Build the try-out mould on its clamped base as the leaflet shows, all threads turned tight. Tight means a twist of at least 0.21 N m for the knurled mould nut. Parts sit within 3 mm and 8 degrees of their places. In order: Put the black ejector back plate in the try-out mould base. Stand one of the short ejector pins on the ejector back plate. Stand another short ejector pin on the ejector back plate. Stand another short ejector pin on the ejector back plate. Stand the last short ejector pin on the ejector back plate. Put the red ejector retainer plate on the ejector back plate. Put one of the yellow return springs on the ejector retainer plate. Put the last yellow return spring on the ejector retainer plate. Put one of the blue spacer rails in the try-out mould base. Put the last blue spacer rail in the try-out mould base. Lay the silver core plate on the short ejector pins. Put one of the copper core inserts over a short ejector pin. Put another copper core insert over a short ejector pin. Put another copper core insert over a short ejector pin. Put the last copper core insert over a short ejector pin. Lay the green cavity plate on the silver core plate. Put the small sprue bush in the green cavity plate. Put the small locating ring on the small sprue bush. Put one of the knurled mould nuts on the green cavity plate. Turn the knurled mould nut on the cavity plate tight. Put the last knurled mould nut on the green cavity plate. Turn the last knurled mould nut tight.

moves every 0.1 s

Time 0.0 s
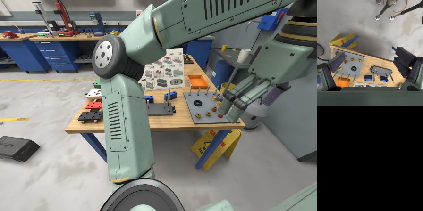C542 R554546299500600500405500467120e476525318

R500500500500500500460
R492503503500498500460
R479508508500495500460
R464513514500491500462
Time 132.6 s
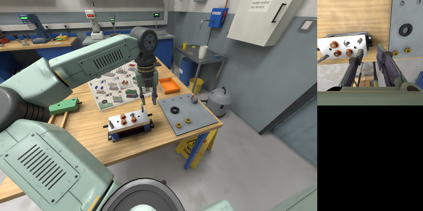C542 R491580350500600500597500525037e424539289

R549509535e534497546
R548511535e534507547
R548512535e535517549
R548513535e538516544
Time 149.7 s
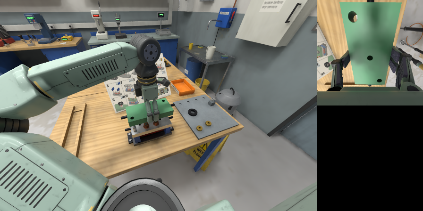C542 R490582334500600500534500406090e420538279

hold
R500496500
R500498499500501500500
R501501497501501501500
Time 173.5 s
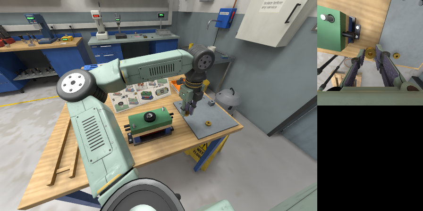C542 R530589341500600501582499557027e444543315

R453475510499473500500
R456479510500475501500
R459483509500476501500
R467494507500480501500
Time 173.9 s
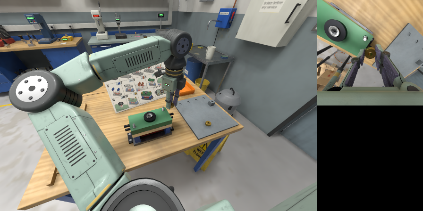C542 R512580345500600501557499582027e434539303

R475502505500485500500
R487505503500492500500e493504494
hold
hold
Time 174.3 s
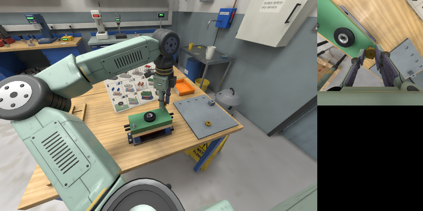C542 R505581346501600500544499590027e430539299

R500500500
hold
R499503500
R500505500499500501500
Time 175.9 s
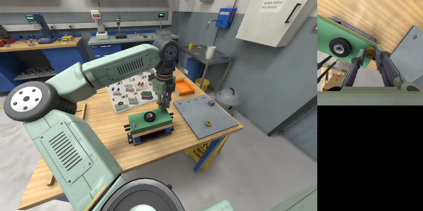C542 R505586346500600499576500565027e429545302

R500501500500557500500e499516509
R501501500500556500500e500507504
R501501500500558500500e500501501
R500501500500558500500e500503502
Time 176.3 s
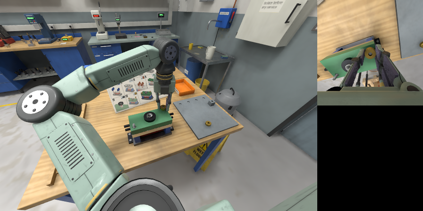C542 R505586347500600500600500490027e429549304

R500501499500557500500e500502501
R500501499500557500500e500499499
R500501499500557500500e500500500
R500501499500558500500e500498499
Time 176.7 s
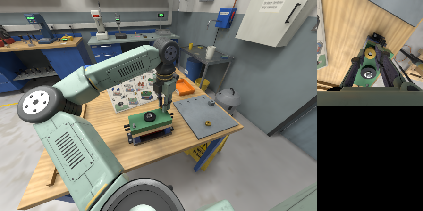C542 R506586347500600500561500421027e429549304

R500501499500556500500e500503502
R500501499500556500500e500500500
R499501499500557500500e500501501
R499501499500558501500e500500500
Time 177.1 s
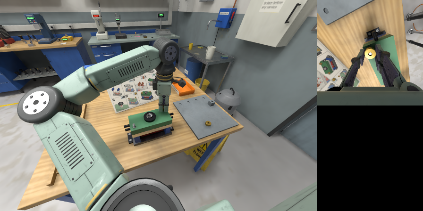C542 R506586346500600500495500400027e429550304

R499501499500557501500e500498499
R499501499500557500500e500499499
R499501499500556500500e499501500
R499501499500558500500e499503501
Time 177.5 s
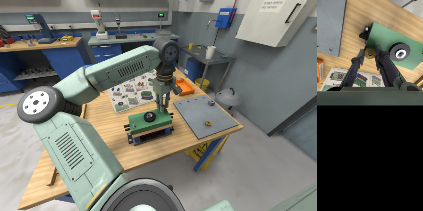C542 R506586346500600500418500443027e429550304

R498501500500556501500e500498499
R498501500500556501500e500500500
R498501500500557500500e499499499
R499501500500556500500e500503501
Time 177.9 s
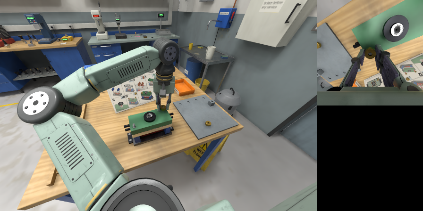C542 R505587346500600500402500520027e429550304

R499501500500554500500e500500500
R499501501500542500500
R499501501500528500510
R499501501500514500508
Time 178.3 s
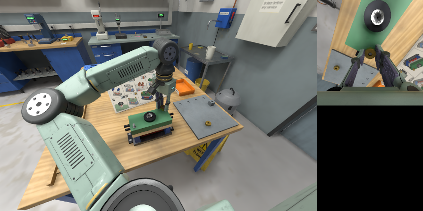C542 R505587346500600500426500568029e429552305

hold
hold
R501500499500496500500e500494497
R500500500500476500500
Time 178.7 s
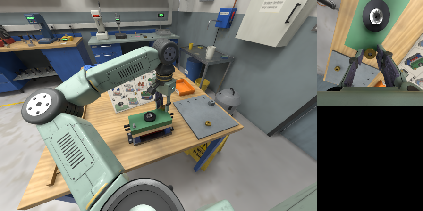C542 R505587346500600500424500565035e429552305

R500500500500455501500
R500500500500444500500
R500500500500441500500
R500500500500442500500e501487493
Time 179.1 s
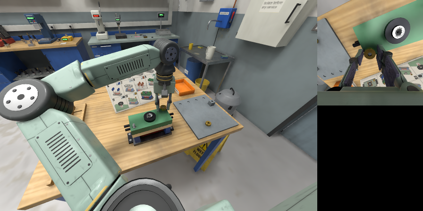C542 R505587346499600500400499491035e430542300

R500500500500442500500e500497499
R501500500500442500500e500500500
R501500500500442500500e500500500
R501499500501442500500e500497498
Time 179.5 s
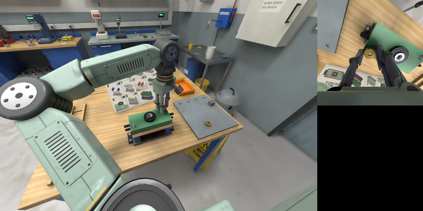C542 R506587346500600499439499421035e430541300

R500500500501442500500e499499499
R500500500500441500500e499504502
R500500501500442500500e499502501
R500500501500441500500e500500500
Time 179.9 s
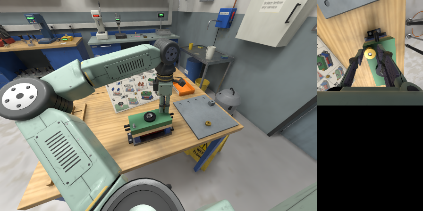C542 R506587346500600500518500402035e430541300

R500500501500440500500e499499499
R500500500500441500500e500497498
R499500500500442500500e500500500
R499500500500442500500e499504502
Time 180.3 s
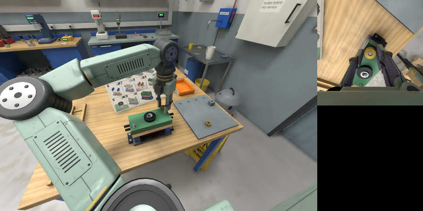C542 R505587346500600500585500447035e430541299

R500500500500441500500e499501500
R500500501500440500500e500501501
R500500500500441500500e500498499
R499500500500442500500e500499499
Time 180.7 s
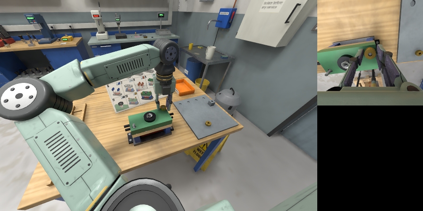C542 R505587347500600500596500528035e430541299

R499500500500441500500e500499499
R500500499500442500500e499501500
R500500499500441500500e500502501
R500500500500442500500e500497498
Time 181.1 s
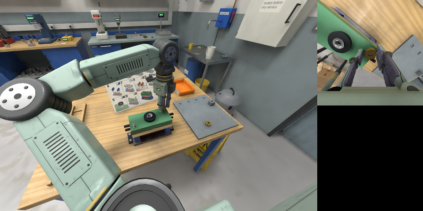C542 R505587346500600500544500590035e430541299

R500500500500443500500e500497499
R500500500500456500500
R500500500500472500500e501494497
R500500500500486500500
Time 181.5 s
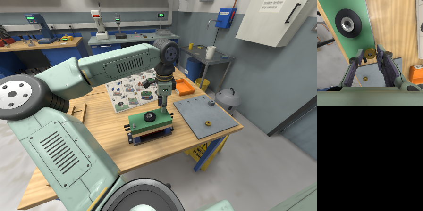C542 R505587346500600500490500599035e430539298

R500500500500495500500
hold
hold
R500500500500501500487
hold
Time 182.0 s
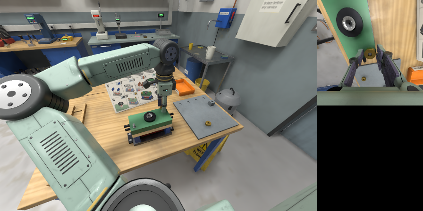C542 R505587346500600500488500599033e430538298

hold
hold
hold
hold
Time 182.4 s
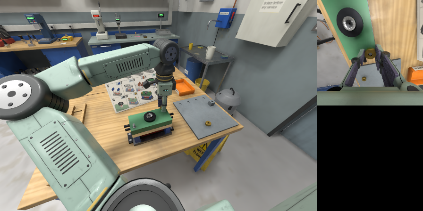C542 R505587346500600500488500599027e430539298

R499500500500503500494
R500500501500523500500
R500500501500544500500
R500500501500556500500e498529517
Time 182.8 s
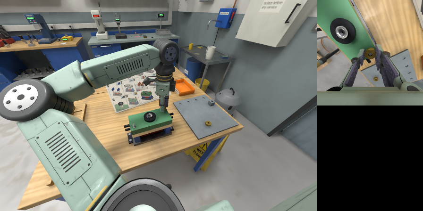C542 R505587346500600500529500596027e429542300

R500500501500558500500
R500500501500559500500e499514507
R500500500500558500500e500504502
R501500500500558500500e500499500
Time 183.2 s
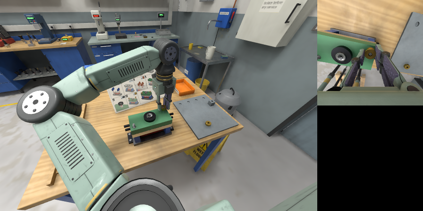C542 R505587347499600500590501543027e429549304

R501500500500559500500e500498499
R500500500500559500500e499501500
R500500499500559500500e499502501
R500500499499560500500e499505502
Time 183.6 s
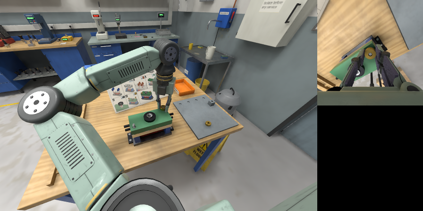C542 R505587347500600500592500461027e429550304

R500500499499559500500e499499499
R500500499499559500500e500499500
R500500499500558500500e500498499
R500500499500559500500e500498499
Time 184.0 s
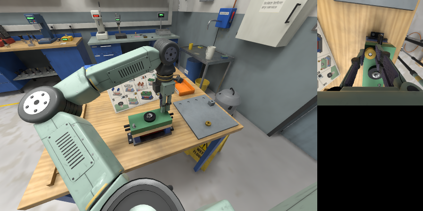C542 R506587346500600500533500406027e429550304

R499500499500558500500e500501500
R499500499500559500500e500498499
R499500499500560501500e500500500
R499500499500559501500e500498499
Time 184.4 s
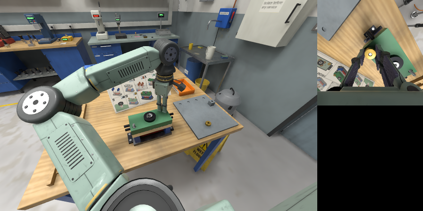C542 R506587346500600500451500413027e429549304

R499500499500559501500e500498499
R498500499500558500500e499501500
R498500500500559500500e500502501
R498500500500558501500e500503502
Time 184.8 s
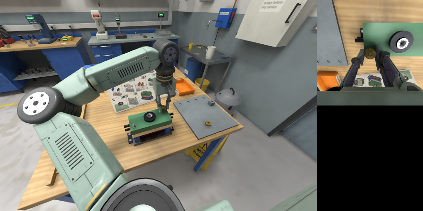C542 R506587346500600500403500477027e429550304

R499500500500558501500e500498499
R499500500500559501500e500503502
R499500501500556500500e500499500
R499500501500545500500e500499500
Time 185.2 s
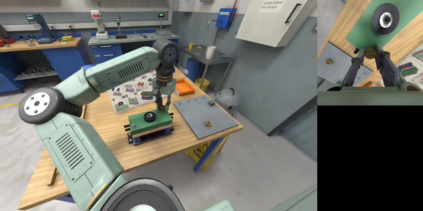C542 R505587346500600499416500554027e429551304

R499500501500527500510
R499500501500514500508
hold
hold
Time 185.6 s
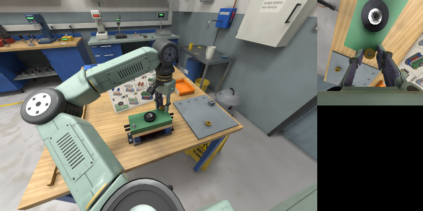C542 R505587346500600499427501569035e429552305

R501500499500496501500
R500500500500477500500
R500500500500455500500
R500500500500443500500
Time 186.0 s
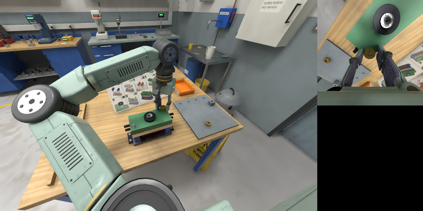C542 R505587346500600499406500534035e429548303

R501500499500441500500
R501500500500441500500e501485492
R500500500500441500500e500496497
R500500500500441500500e500497498
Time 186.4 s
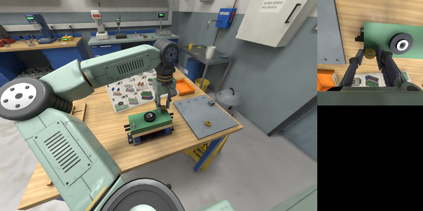C542 R505587346500600499412500452035e430541299

R500500500500442500500e500500500
R500499500500442500500e499504502
R501500501500441500500e500501501
R500500501500440500500e500501501
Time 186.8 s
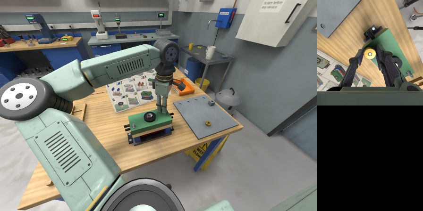C542 R506587346500600499477499403035e430541299

R500500500500441500500e500498499
R500500500500442500500e500500500
R500500500500442500500e500500500
R500500501500442500500e500501501
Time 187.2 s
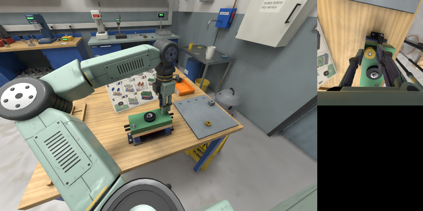C542 R506587346500600499557499418035e430541299

R499500501500442500500e500502501
R499500500500442501500e499502501
R500500500500441500500e500498499
R500500500500440500500e500499500
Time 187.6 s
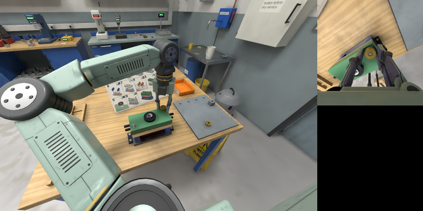C542 R505587347500600500599500486035e430541299

R499500500500441500500e500498499
R500500500500441500500e500499500
R500500500500442500500e500500500
R500500499500442500500e500501501
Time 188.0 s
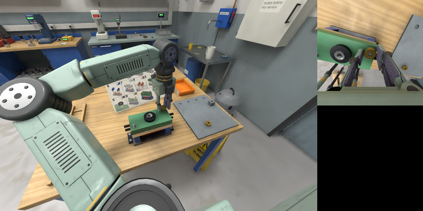C542 R505587347500600500576500565035e430541299

R499500499500442500500e500502501
R499500500500441500500e501496498
R500500500500444500500e501497499
R500500500500456500500
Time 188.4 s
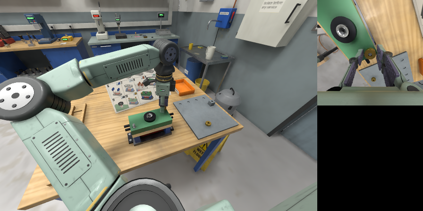C542 R505587346500600500506500600035e430540299

R500500500500473500500
R500500500500486500500
hold
hold
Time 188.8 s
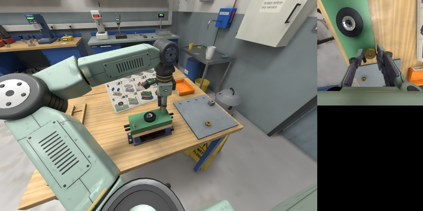C542 R505587346500600500488500599035e430538297

R500500500500500500487
hold
hold
hold
